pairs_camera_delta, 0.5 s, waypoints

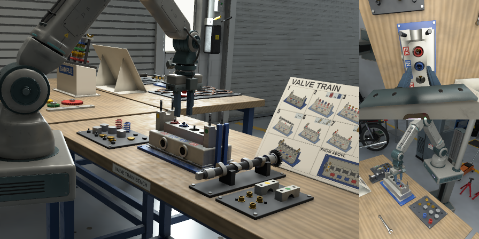R 12 -24 1425, -4 98 21, 78 -10 62, 38. Base. Camera 1244, 4 -98 -21

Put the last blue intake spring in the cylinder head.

position x=-52 y=-66 z=+56 rotation rx=+0.3 ry=-0.1 rz=+0.4 grip=+6 | base forward=+0 left=+0 turn_left=+0.0
